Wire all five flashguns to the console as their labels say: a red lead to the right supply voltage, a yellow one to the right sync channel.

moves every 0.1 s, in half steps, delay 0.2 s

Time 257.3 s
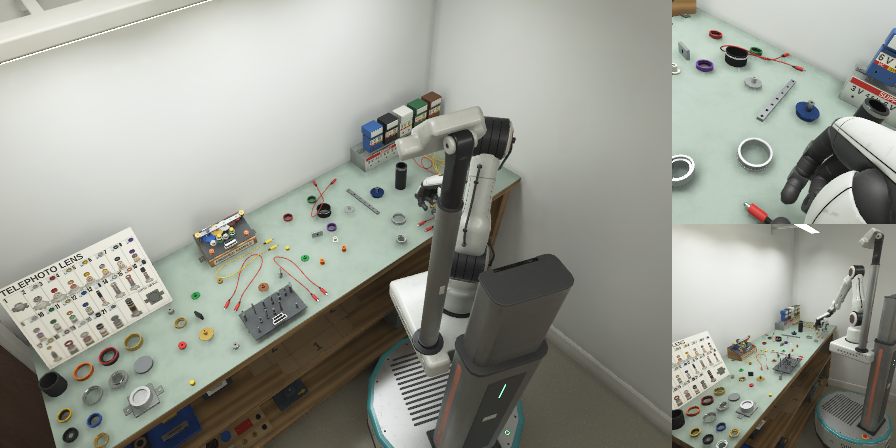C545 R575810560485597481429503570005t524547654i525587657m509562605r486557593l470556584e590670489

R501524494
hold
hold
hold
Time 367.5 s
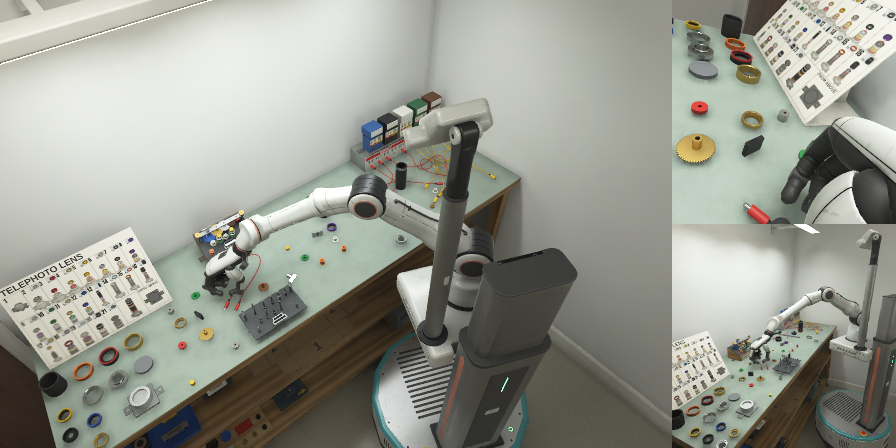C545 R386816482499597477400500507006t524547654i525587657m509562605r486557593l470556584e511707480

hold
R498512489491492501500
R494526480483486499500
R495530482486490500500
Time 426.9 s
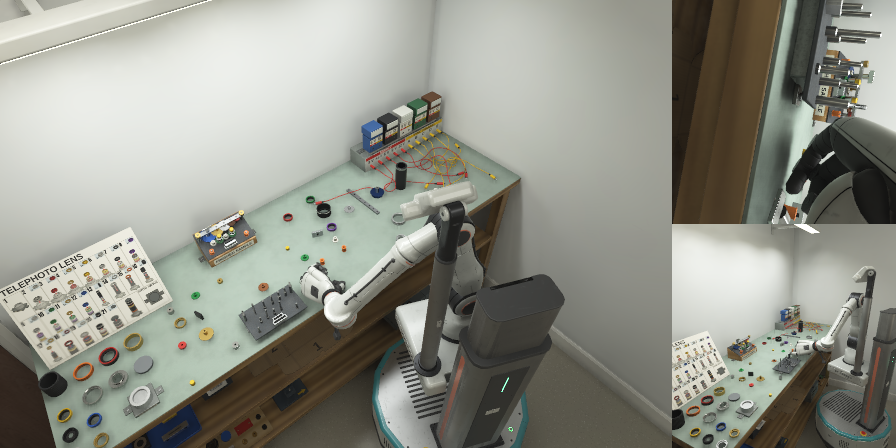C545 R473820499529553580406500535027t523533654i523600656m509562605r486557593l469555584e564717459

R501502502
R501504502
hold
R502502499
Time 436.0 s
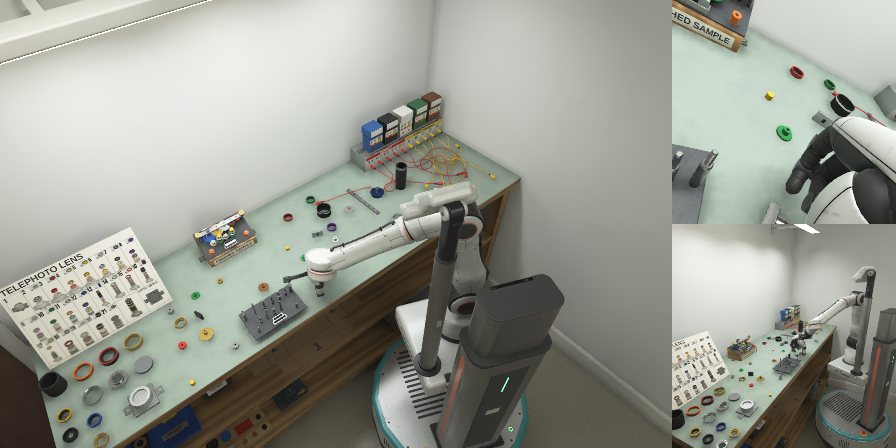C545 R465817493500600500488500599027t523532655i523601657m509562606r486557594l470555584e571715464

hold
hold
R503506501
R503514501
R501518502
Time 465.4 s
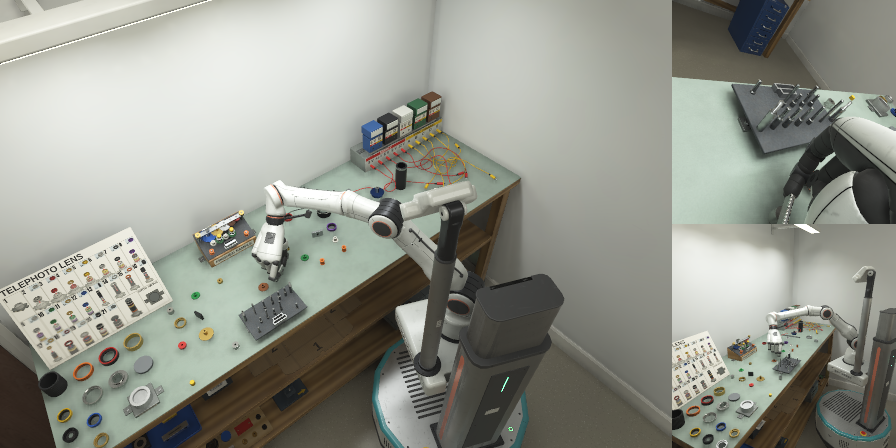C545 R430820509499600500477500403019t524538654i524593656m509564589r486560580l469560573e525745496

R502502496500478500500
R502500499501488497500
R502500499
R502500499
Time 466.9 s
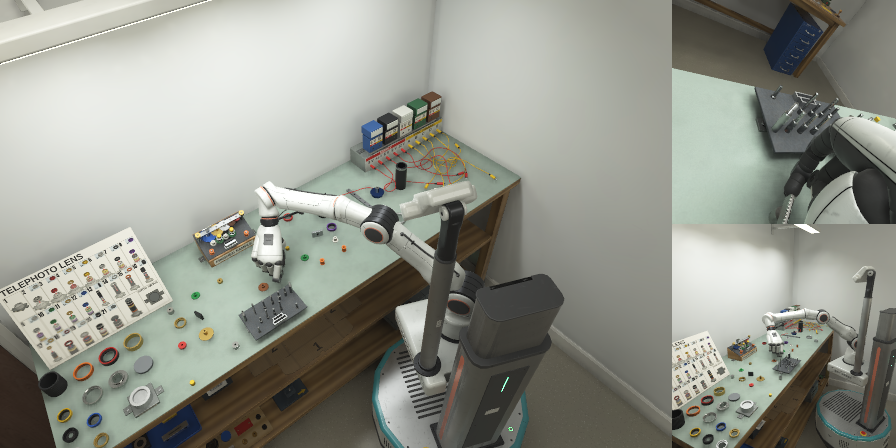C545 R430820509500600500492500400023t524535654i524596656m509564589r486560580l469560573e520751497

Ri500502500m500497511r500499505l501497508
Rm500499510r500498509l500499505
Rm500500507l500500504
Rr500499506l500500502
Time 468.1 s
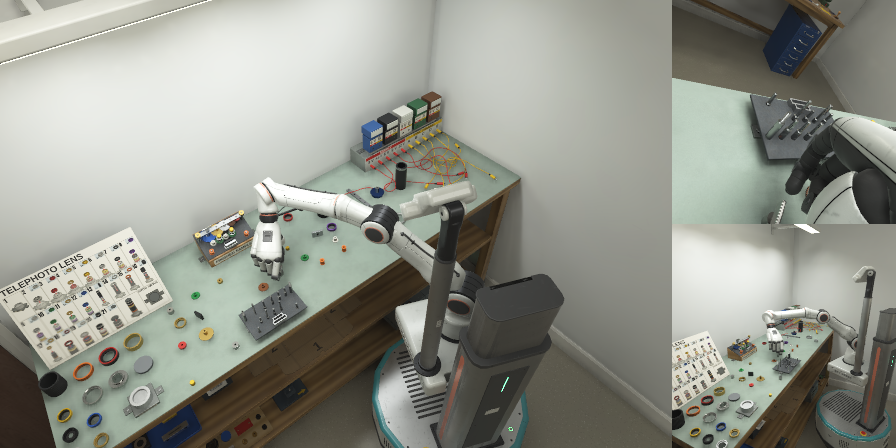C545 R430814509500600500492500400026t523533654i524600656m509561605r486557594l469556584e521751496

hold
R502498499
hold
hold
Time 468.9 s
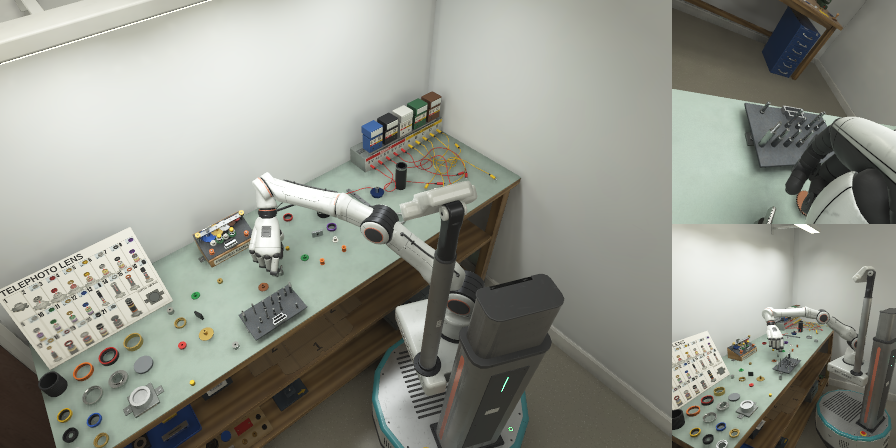C545 R430809509500600500492500400026t523533654i524600656m509561605r486557594l470556585e520750497

R503458501e498464501
R503448501e498460501
R502444499e498460501
R502452499e497460499
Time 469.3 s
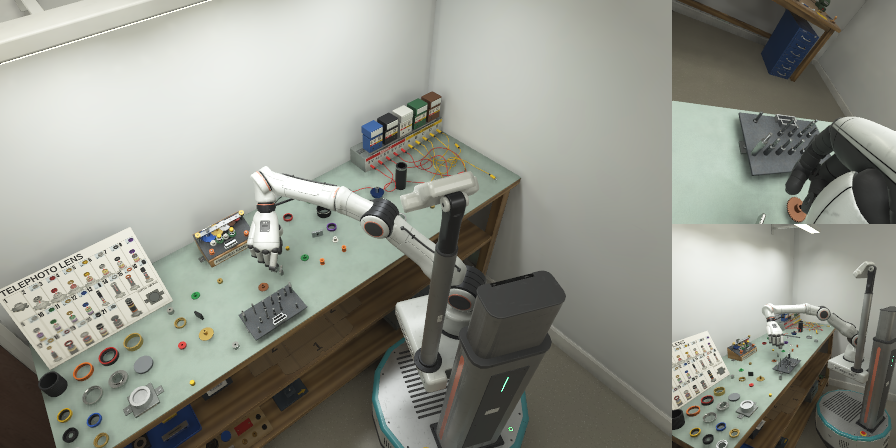C545 R430799509500600500492500400026t523533654i524600656m509561605r486557594l470556585e520742497

R502454499e498458501
R503456498e500458500
R503456498e500460500
R502456499e498462501
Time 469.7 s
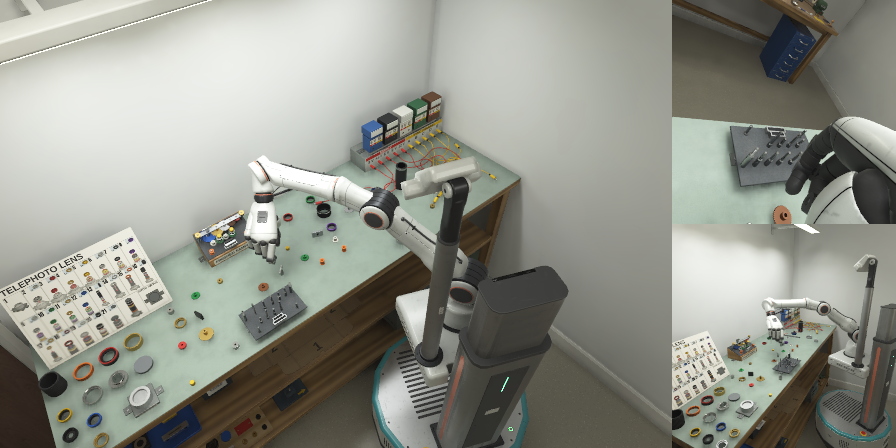C545 R430790509500600500492500400026t523533654i524600656m509561605r486557594l470556585e520732497

R502454499e498460501
R502456499e500458500
R504456499e500458500
R504458499e500460500
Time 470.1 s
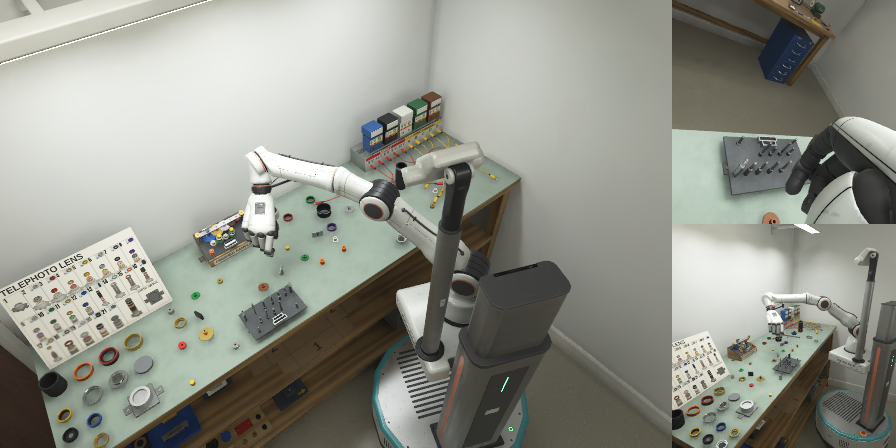C545 R430780509500600500492500400026t523533654i524600656m509561605r486557594l470556585e520723497

R502456499e498462501
R502456499e497462499
R502456499e500460500
R503456498e500458500
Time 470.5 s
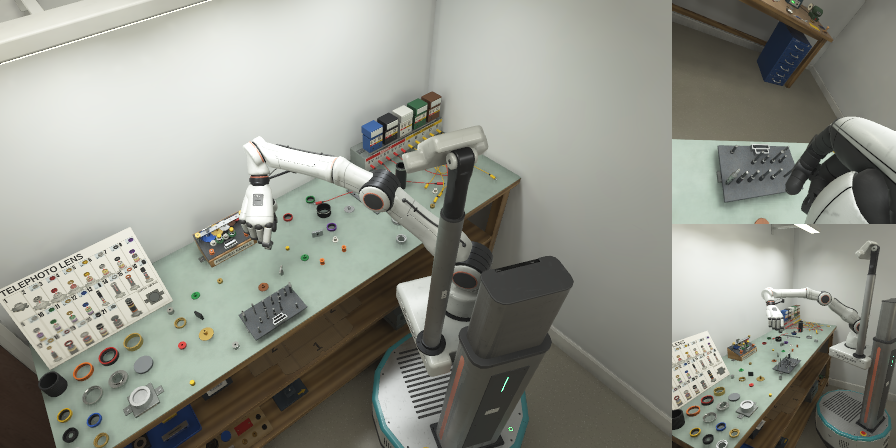C545 R430770509500600500492500400026t523533654i524600656m509561605r486557594l470556585e520714497

R503456498e500460500
R503462498e500460500
R502472499e500462500
R502482499e498476501
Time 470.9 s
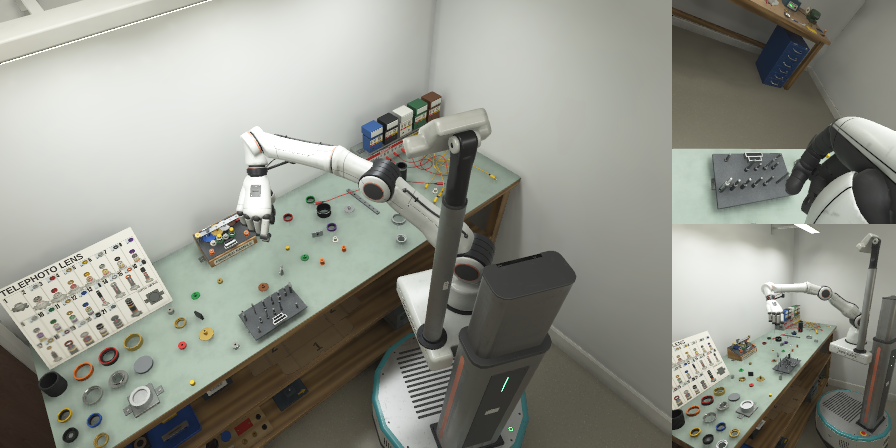C545 R430763509500600500492500400026t523533654i524600656m509561605r486557594l470556585e520704496

Re498494501
hold
hold
hold
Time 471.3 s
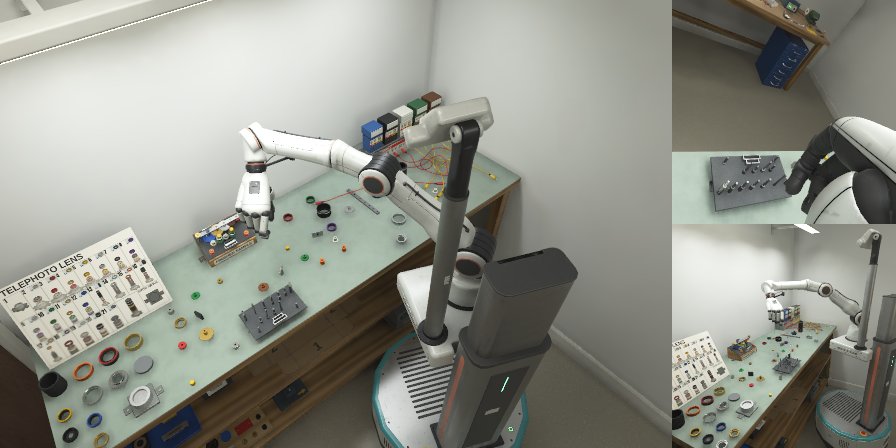C545 R430761509500600500492500400026t523533654i524600656m509561605r486557594l470556585e520701496

hold
B501498500
B504491500
B509478500
B514464500
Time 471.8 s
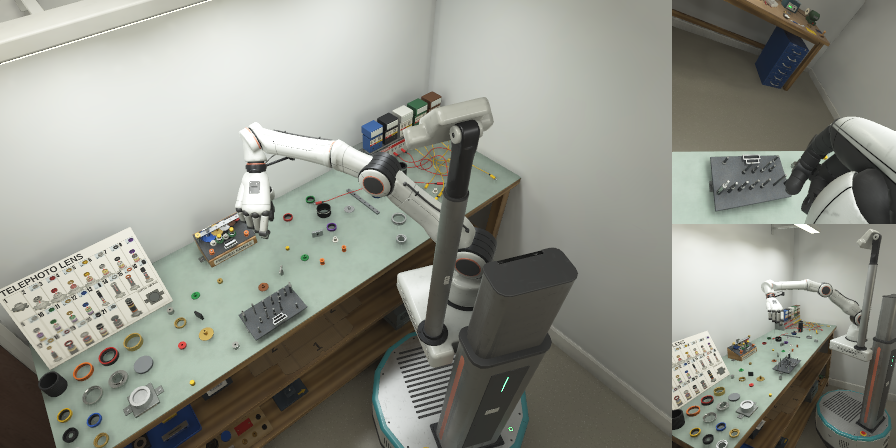C545 R431761509500600500492500400026t523533654i524600656m509561605r486557594l470556585e522701497

B518453500
B520448500
B521447500
B521449500
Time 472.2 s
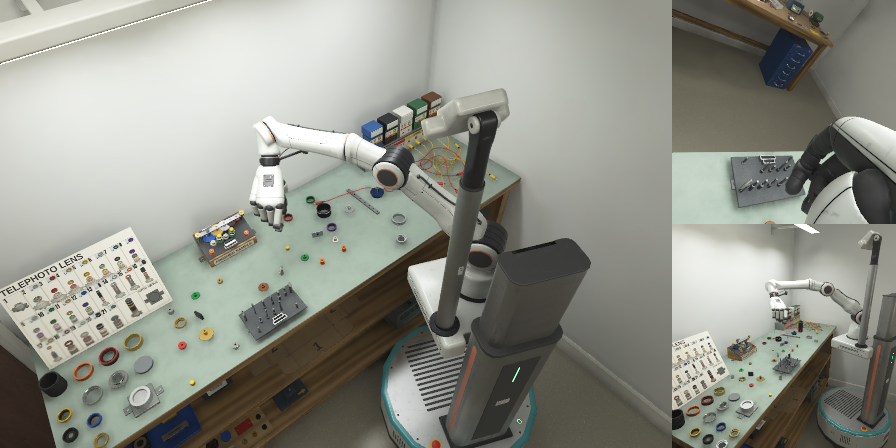C545 R449760521500600501492501400026t523533654i524600656m509561605r486557594l470556585e539700509

B518455499
B514465499
B509478500
B503491500
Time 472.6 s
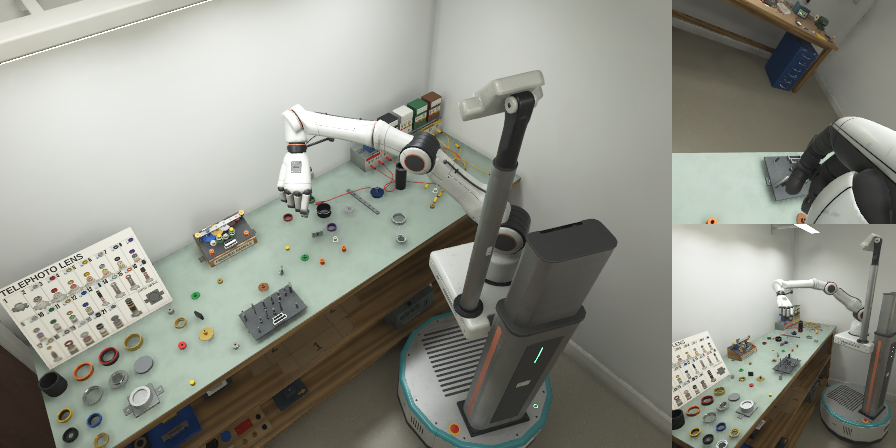C545 R465761533500600500492500400026t523533654i524600656m509561605r486557594l470556585e556701521

R501498497
hold
hold
hold
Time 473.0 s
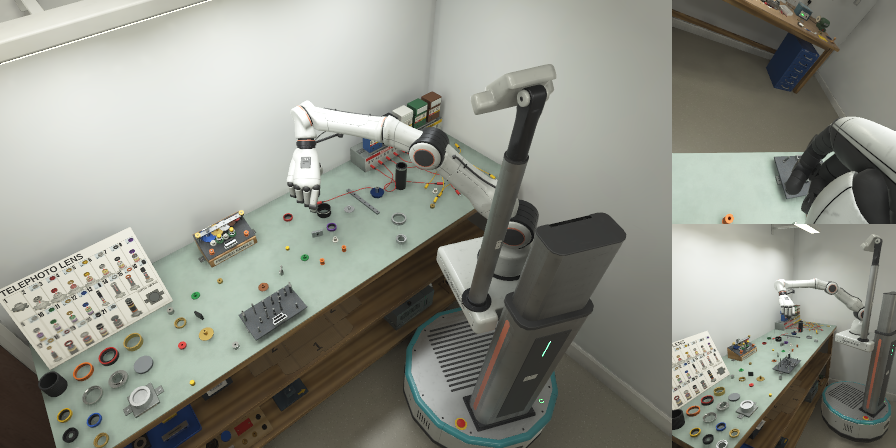C545 R468761535500600500492500400026t523533654i524600656m509561605r486557594l470556585e558701522

hold
hold
hold
R505510516t501507500i501494500
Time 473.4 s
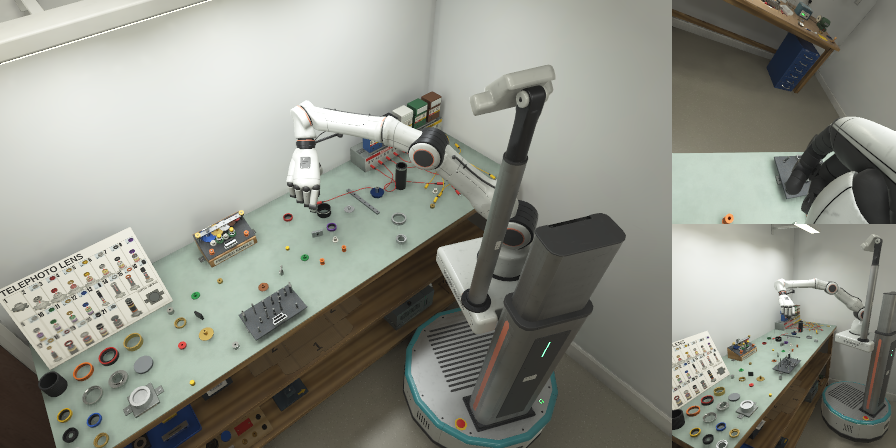C545 R468760535500600500492500400026t523533654i524600656m509561605r486557594l470556585e558701523

R506522532502502499500t501513500i501489500
R507532543511516491500i501489500
R505534544521532481500t500500499i500500499m500500499r500500499l500500499
R504536543530544476500t500494500i500498500m500501500r499500500l500499500
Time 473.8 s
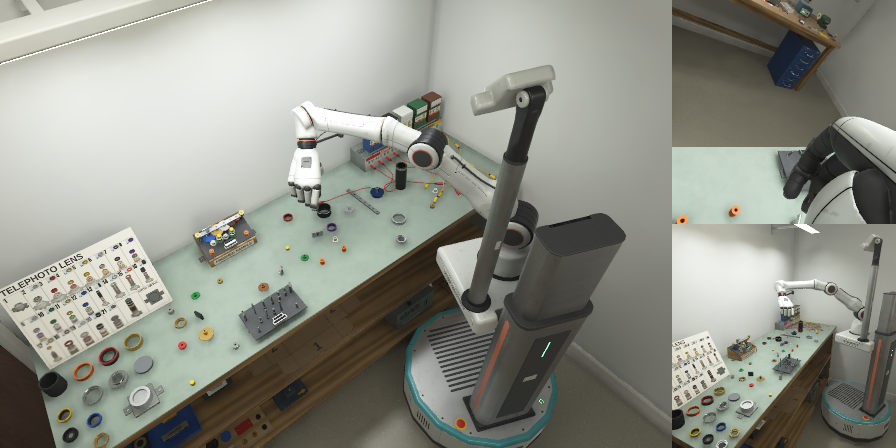C545 R469765541504600503487504401010t524544655i525590657m509561605r486557594l470556585e558703525

R501534542533550478500t500498500i500497500
R502532539535552480500t500504500m500500501r500500501
R501530538535554484500t500507500
R501530538533556488500t500503499i500498499m500500499r500501499l500501499
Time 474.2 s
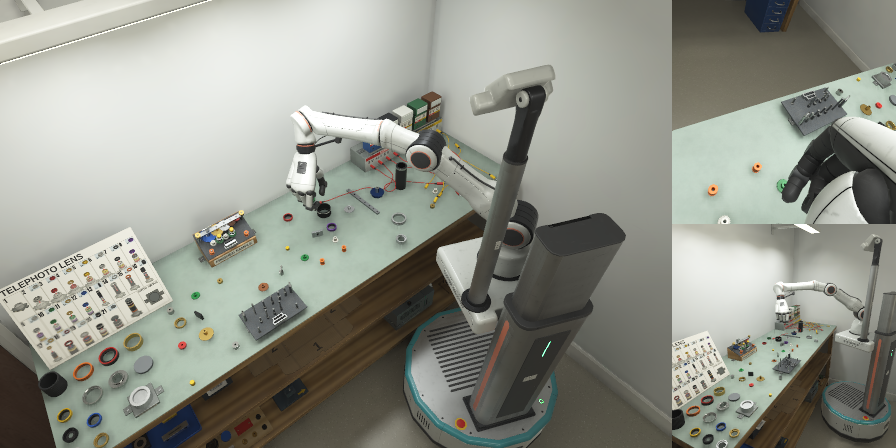C545 R471773552527594520456530415011t524542654i525587657m509562605r486557594l470555585e557704524

R503526537533558492500t500500501i500499500m499500500r500501500l500501500
R502526539533558495500t500498500
R503526537532556501500t500502499i500497499m500500498r500500498l501500498
R504526538529556505500t500501500i500499500m500500501r500499500l501500500
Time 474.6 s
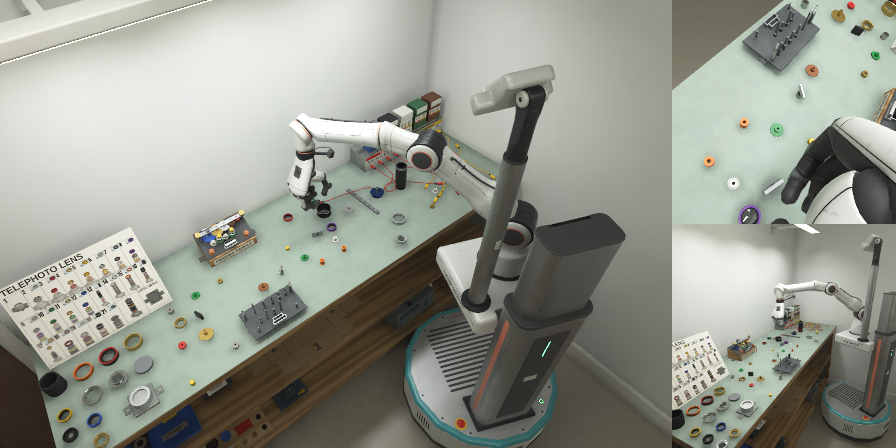C545 R472779561546585525430552452008t524545655i525587656m509562605r486557594l469556585e557702522

R504524538530558509500t500502500i500501500r500500501
R505526540528558513500t500501501
R507526541528558517500
R510526544526558521500
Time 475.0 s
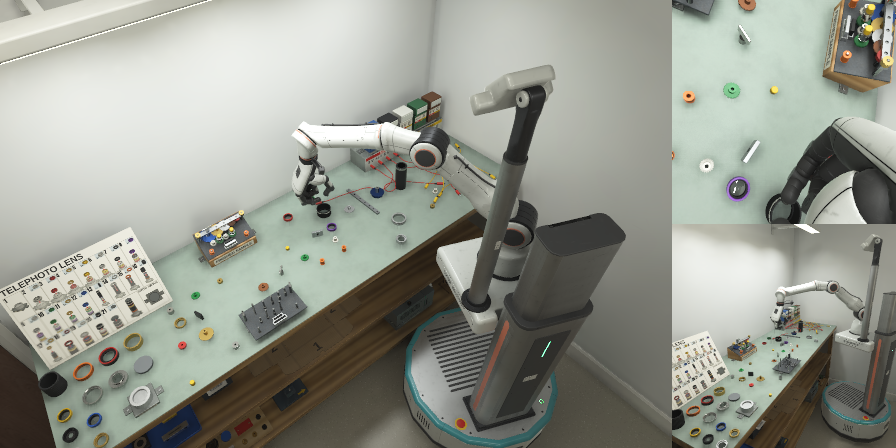C545 R473787571553583519415553504006t524547654i525587656m509561606r486557594l470556585e559698520

R509524542522556526500
R511524543519554528500
R514524543518552531500
R514526546515550533500
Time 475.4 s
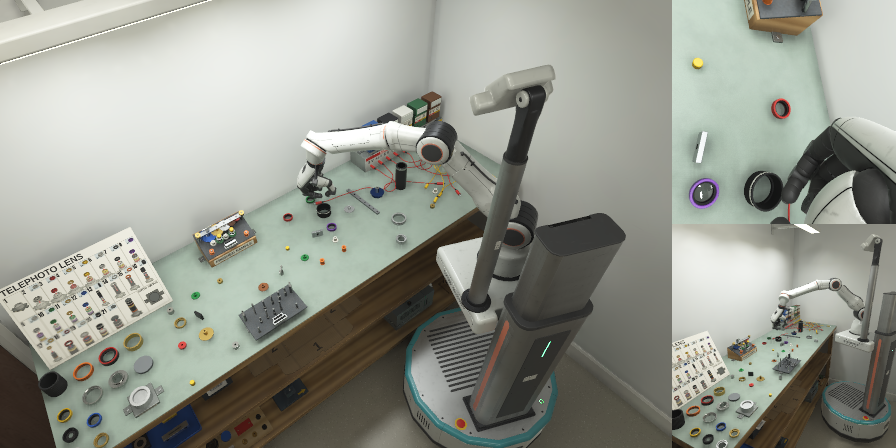C545 R475792579546588511418537543006t525547655i525587656m509561606r486557594l470556585e564692519

R514528546510548537500
R516530547506546539500
R517532548503546541500
R517534551499544542500
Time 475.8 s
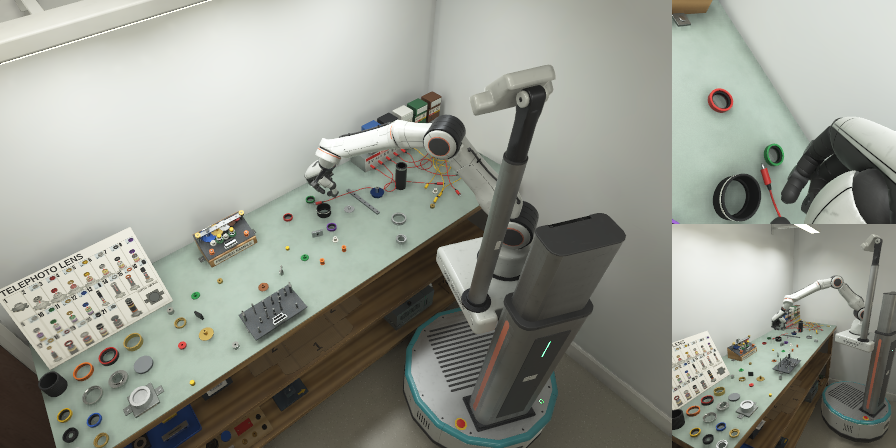C545 R476800589524597505433513573006t525547655i525587656m509561606r486557594l470556585e569688520

R519540554494544542500
R520546552491540537500
R517546544491532530500
R511542528495518518500
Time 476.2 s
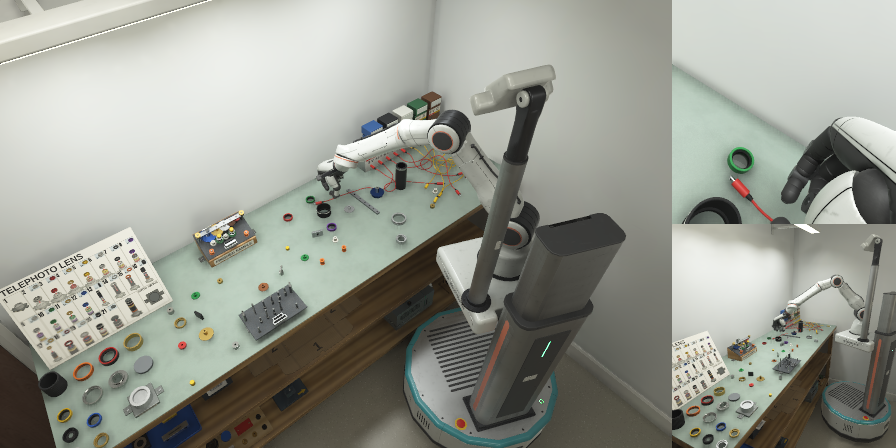C545 R478809601495600497458501591006t525547655i525587656m509561606r486557594l470556585e572689525

R504536514
R501520502
hold
hold
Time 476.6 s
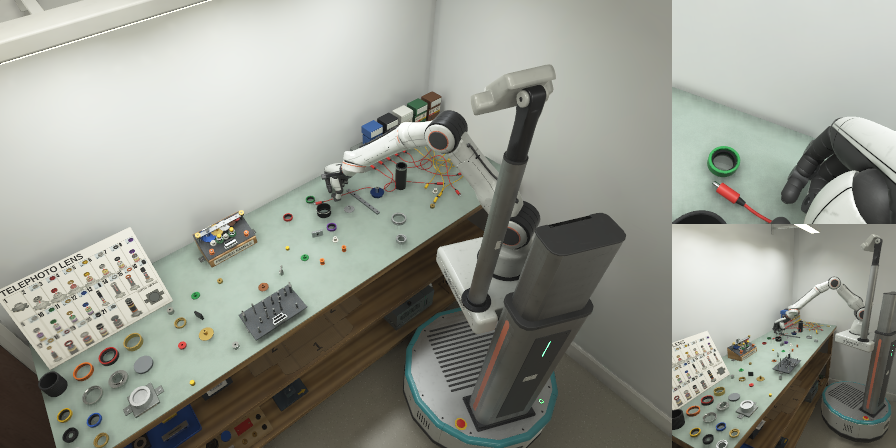C545 R479817605487599495465501594006t524547655i525587656m509561606r486557594l470556585e570692529

hold
R489514495
R480528492
R483532492
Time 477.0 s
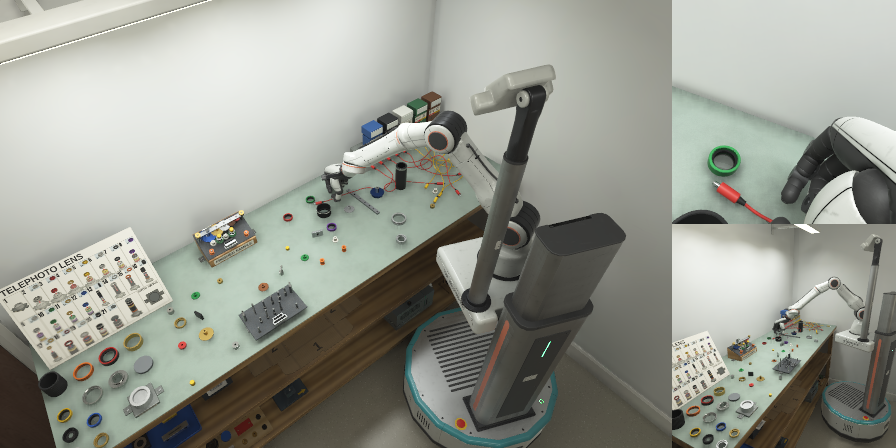C545 R477819604487599495465500594006t524547655i525587656m509561606r486557594l470556585e570693529

R492520496
R496512498
R499508498
hold
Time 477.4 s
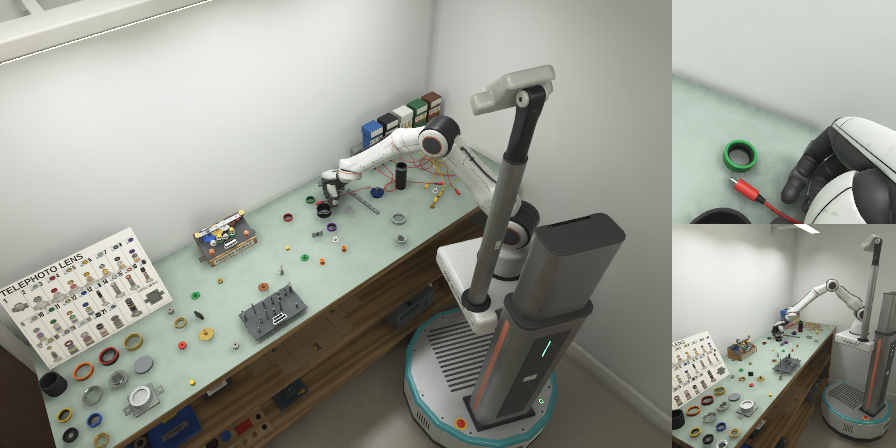C545 R475824603487599495465500594005t524547655i525587656m509561606r486557594l470556585e566697530

hold
Rt500499501i500499501
R504502499
Rt500504500i500495500
Ri500495500
Rt500504500i500495500
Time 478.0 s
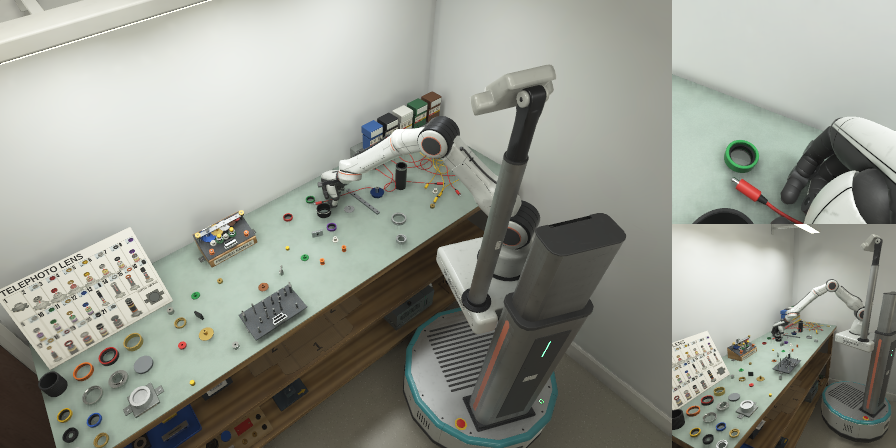C545 R475824603487599495465500594004t524548654i525585657m509561606r486557594l470556585e566697530

R503502498t500503500i501495500
hold
Rt500503500i500495500
Rt500503501i500496501
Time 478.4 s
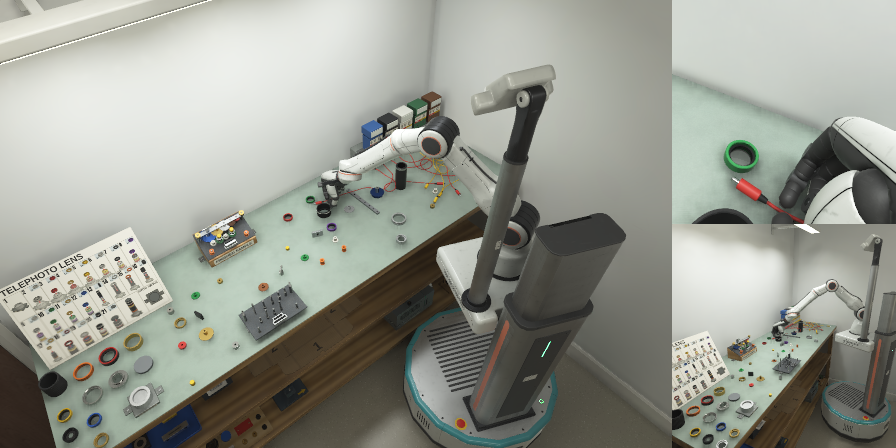C545 R475824604487599495465500594000t524553654i526579656m509561606r486557594l470556585e566697530

Rt500503501i500496501
Rt500504500i501495500
Rt500504500i501495499
Rt500505500i501494499
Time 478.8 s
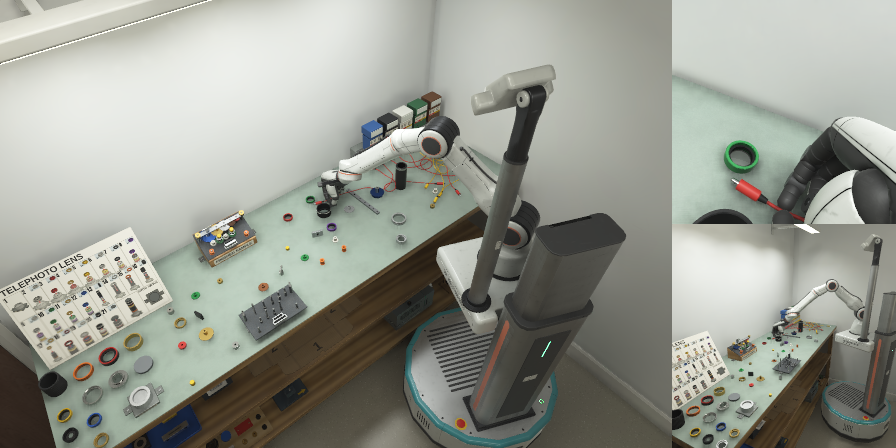C545 R475823604487599496465500594000t524555655i526576657m509561606r486557594l470556585e566697530

Rt500502498i500497498m500501499r500500499
Rt501507497i501493496m500500496r500500496l500500497
Rt501511494i502489493m500499495l501500496
Rt501512495i502489494m500500495r500500496
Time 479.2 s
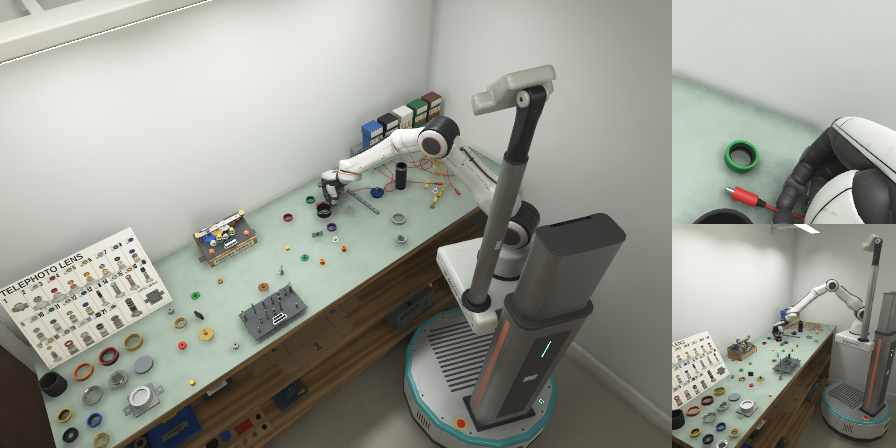C545 R475824603487599495465500594000t525557654i527574656m509562603r486557592l470556583e566697530

Rm500500495r500500496l501501496
Rm500500496r500500496
Rm500500496r500501496l500501497
Rm500500496r500501496l500501497
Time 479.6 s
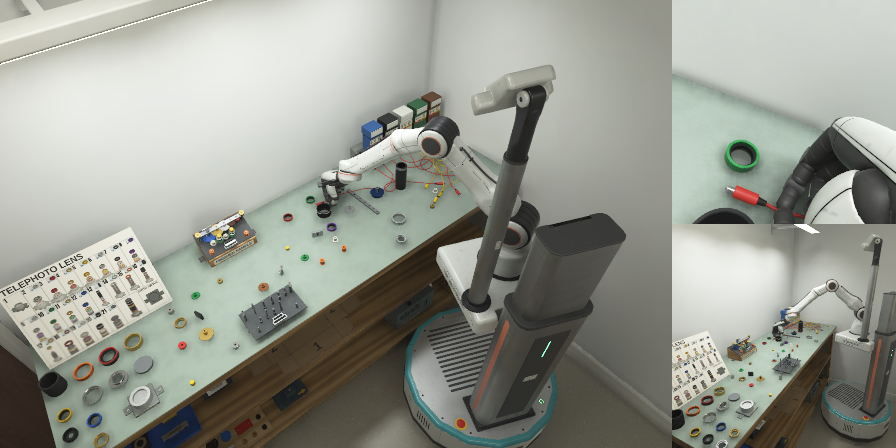C545 R475824603487599495465500594000t525557654i527573656m509561597r486557587l470557579e566697530

R503494498m500500496r499501496l500501497
R503484498m500500496r499501496l500501497
R504468499m500501497l500501497
R504454499t501507496i502492496m500501497r500502498
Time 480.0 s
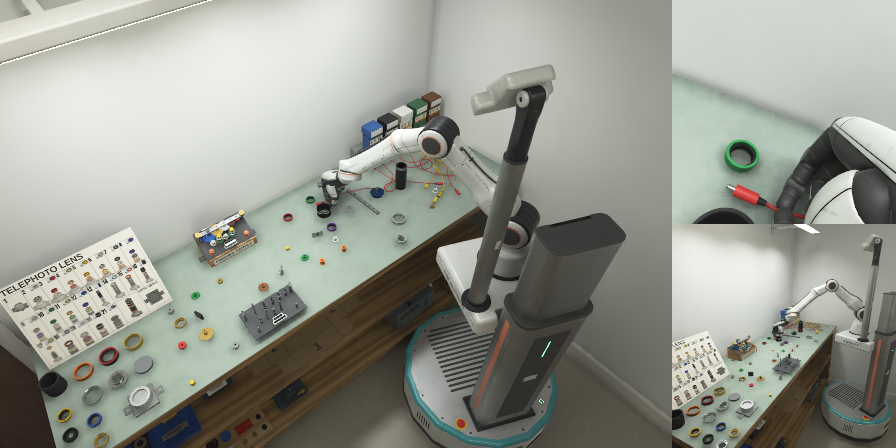C545 R475822603487599495465500594000t524557654i527573656m509562591r486558582l469559574e567696530

R505450504501504502500t501504498i501495498m500502498r500502498l500501498
R509448513499512503500
R516456525499520503500r499502499
R523470535499528503500t501506497i501494497
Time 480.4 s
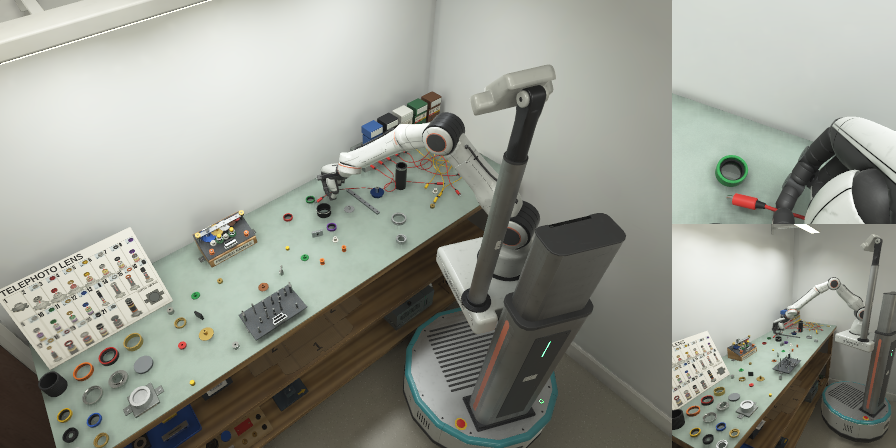C545 R476811606485599496471499596000t525557655i527573657m509564589r486560579l469560572e570692528

R526490540500532500500t501507497i501493496
R526504543500534500500t501508496
R520520535499534498500t501509496i502491495
R514538522499530496500t501510495i502490494
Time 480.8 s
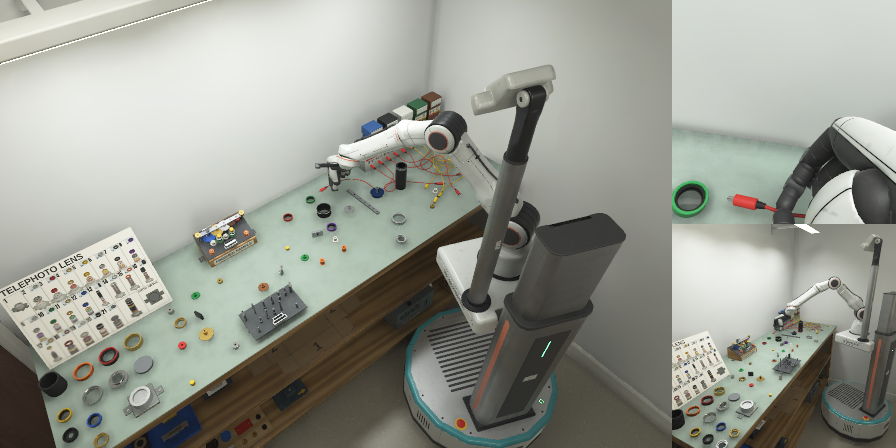C545 R481809614484599499492500600000t524557655i527573657m509564589r485561579l469560572e570693529

R510548508501520497500t501511495i502489494
R512548500502510499500
R515538497t501509496i502491495
R515528497t501506497i501494497
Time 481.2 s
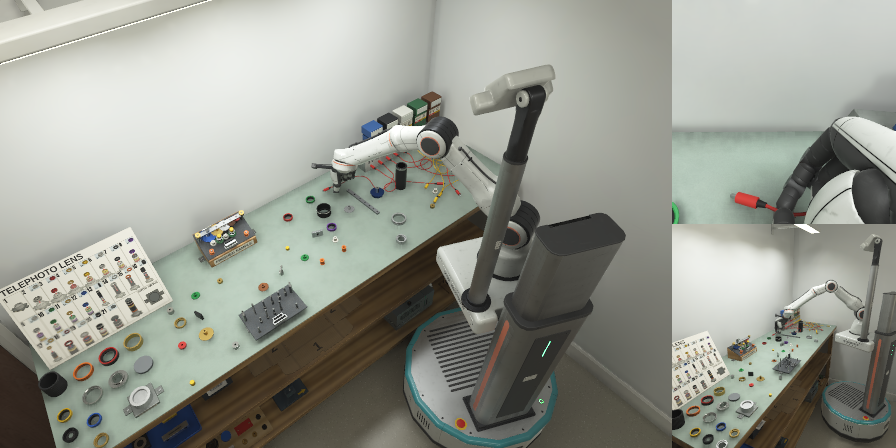C545 R483819617485599501508501600000t524557655i527573657m509564589r485561579l469560572e565699532

R513518498t501505497i501495497
R508508497
hold
Ri501494497
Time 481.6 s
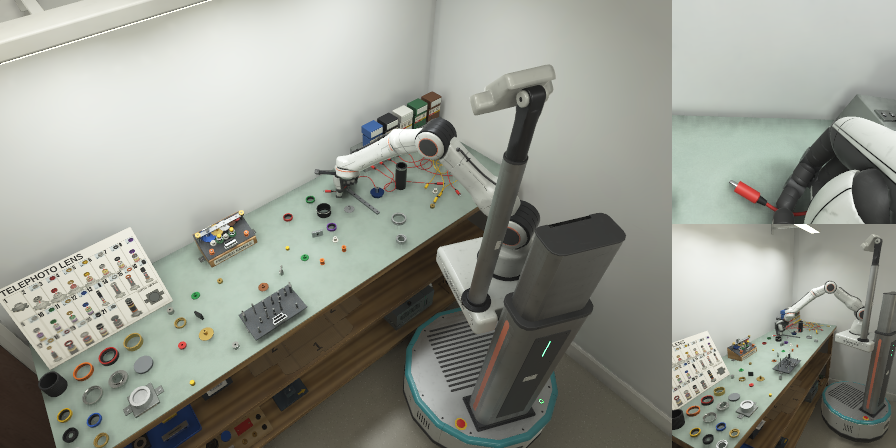C545 R485824617485599501508500600000t525557654i527573656m509564589r485561579l469560572e565700533

Rt501507497
R502498499t500504500i500497500m500500501r500500501l501499501
R502494499t500490512i498512512m500500503r500499502l501498505
R503490498t497471520i496528518m500498509r500498507l501497509
R503492498499500498500t496464519i495535517m500498514r500498508l501498507
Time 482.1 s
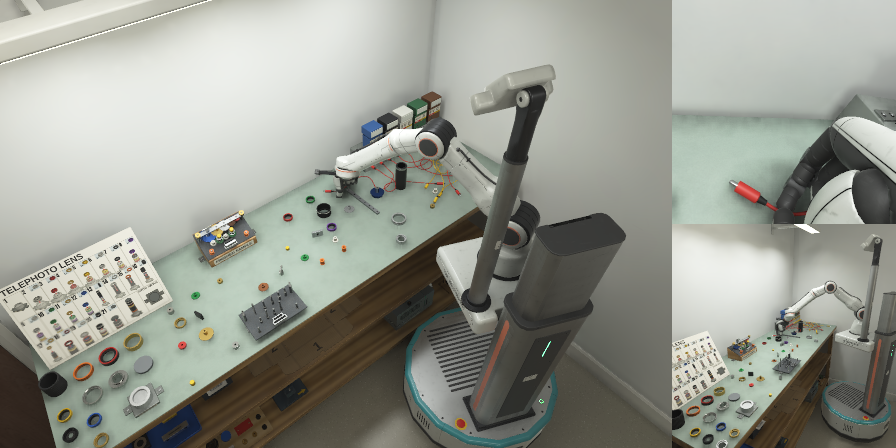C545 R485823617485599501508500600000t524556657i526575660m509564590r485561581l469559574e565700533

R505502497t495464512i497534511
R506512494t496466506i498531505m499500507r500500503l500500502
R507514493t500470502i499524502r500500503l500500502
R506512494t500476501i499509501m500500501r500498505l501499504
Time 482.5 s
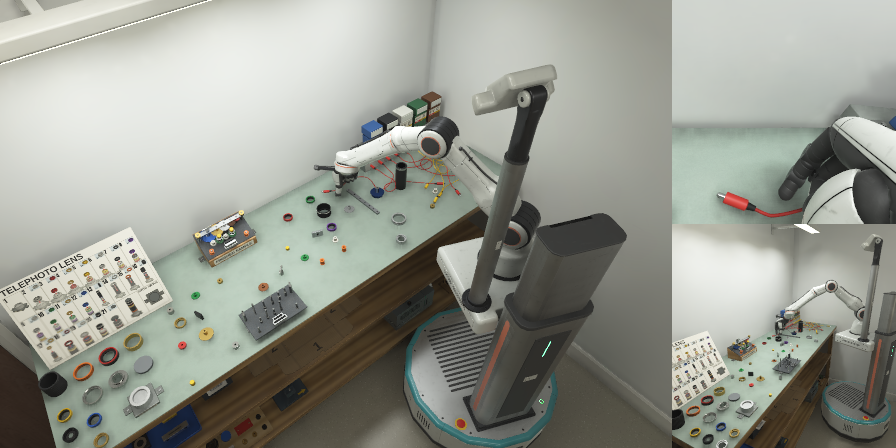C545 R485818617485599501508500600032t522532675i522609677m509562604r486559588l469556581e566698532

R506510494t500494500i500499500
R505506497i500494500
R506504498t499508500i500491499
R506502498i500496500
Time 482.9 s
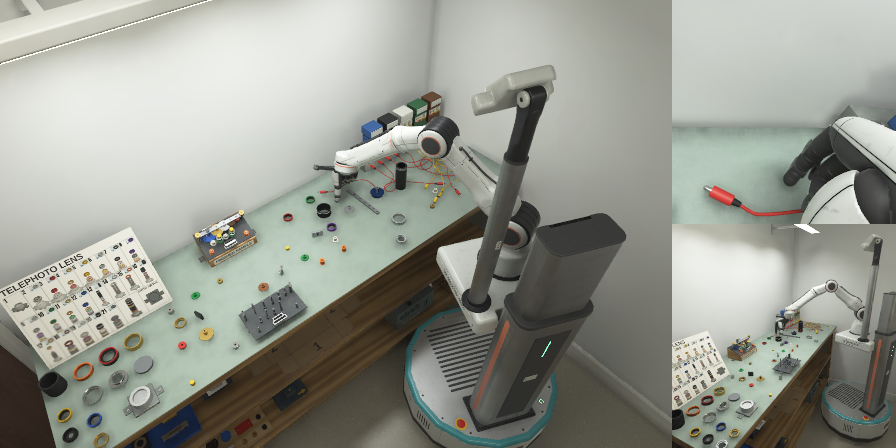C545 R485818617486599501508500600063t522508676i521624678m509562605r486557593l470555585e566698532

R503500498t499506500i500495500
Rt500505500i500496500
R503498498t500504500i500495500l500500499
Rt501511500i501488500m500500496r500501497l501501497
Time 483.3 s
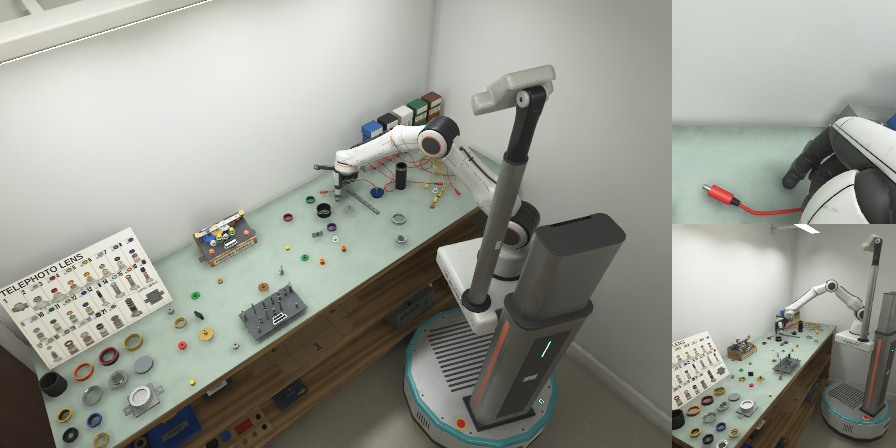C545 R485818617486599501508500600053t521515676i521618678m509562605r486557594l470555585e566698532

Rt501519498i502481498m500499495r500500496l501501496
Ri501485498m500500495r500500496l501501496
Rt500504500i500498500m500500495r500500496l501501496
Rt499485502i499516502m500501505r500500503l500500503
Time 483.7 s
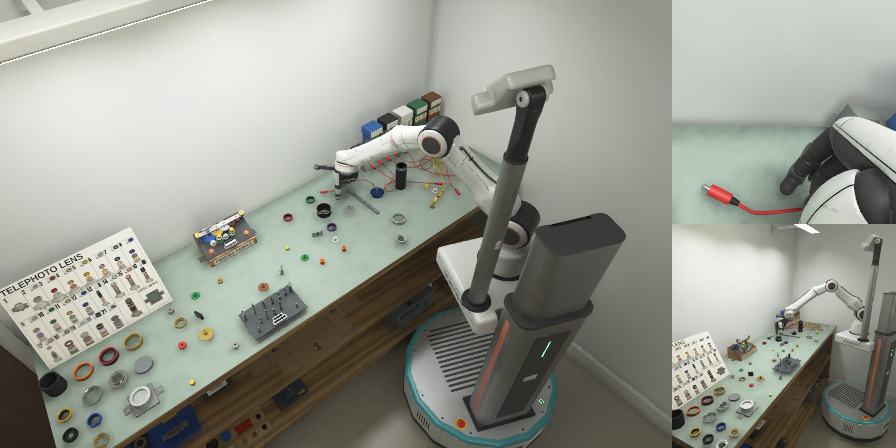C545 R486818617486599501508500600029t522530675i523601677m509561601r486557590l470556581e567697532

R502492499r500500503l500499502
R502484499t499486501i499512501r500500503l500500502
R502470499t500496500i500504500r500500503l500500502
R502458499i500500499
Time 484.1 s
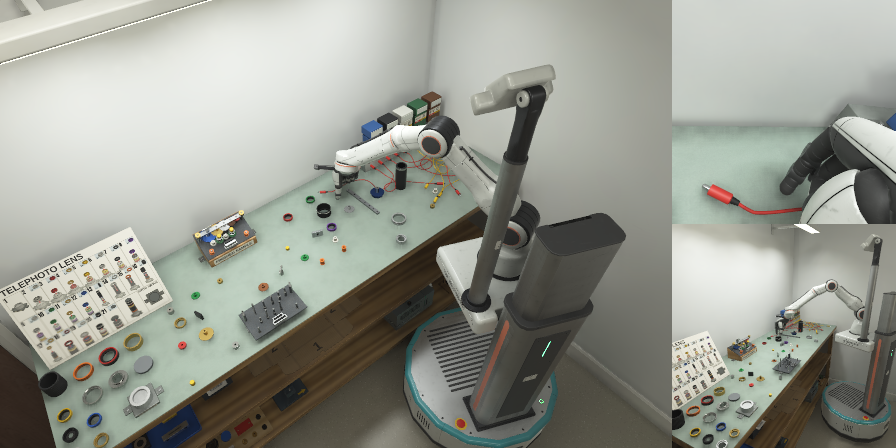C545 R486817617486599501508500600049t521518677i522615678m509562605r486557591l470556582e567697531

R502448499t500502500
R502438499i500499500l501499501
R502444499t500501500
R502472499
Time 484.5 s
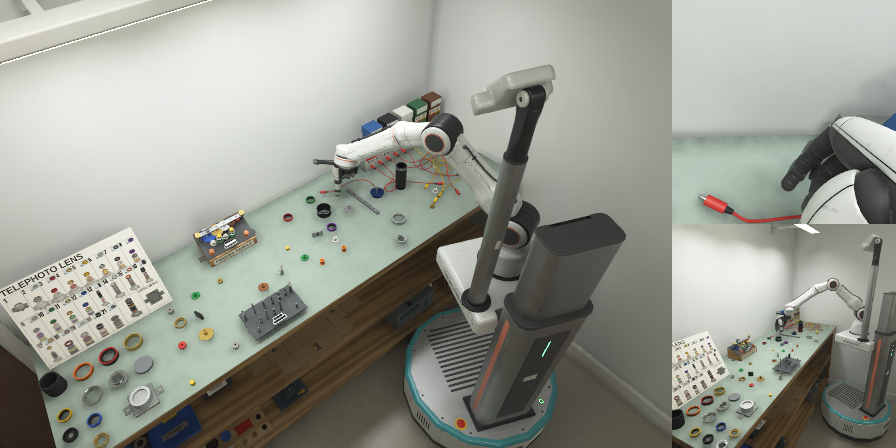C545 R485808617486599501508500600049t521518677i522615678m509562605r486557594l469556584e570692529

hold
hold
hold
R489506498t501502499i500497498
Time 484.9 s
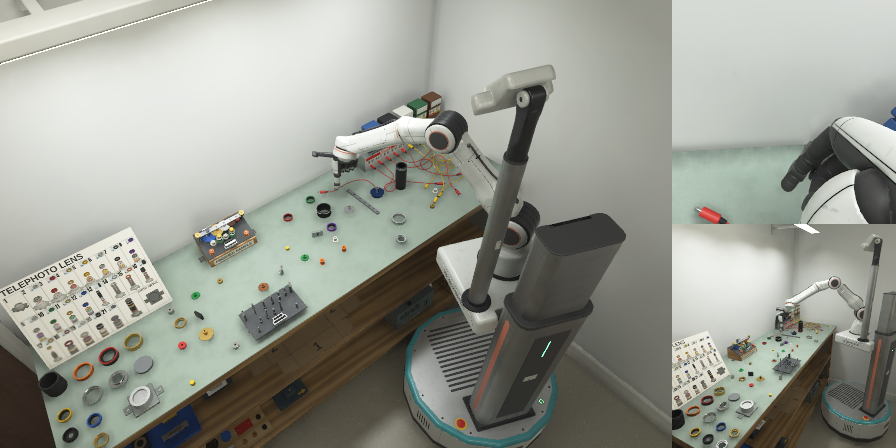C545 R485803617486599501508500600048t521518677i522615678m509562605r486557594l470555585e571691529

R477518498501500502500t501506494i500492488
R467528498502498511500t501510486i502488479
R466530499503494519500t501508483i502490483
R473534499503494522500t499502492i501490492
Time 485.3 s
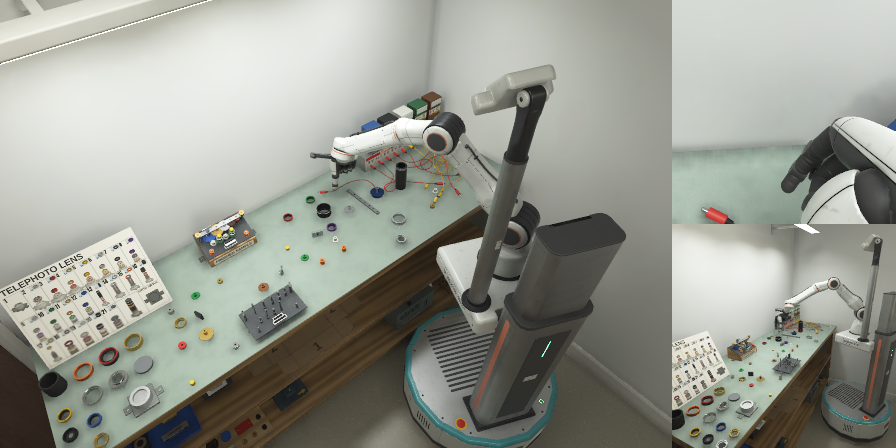C545 R480806617483599501508500600035t522526670i522604665m509562605r486557594l470555585e568695530

R480536499501496523500t501504492i501490499
R489534498498496516500t501509495i501489500
R496530498t502511495i501494500
R502516499501500502500t501508498i501496499
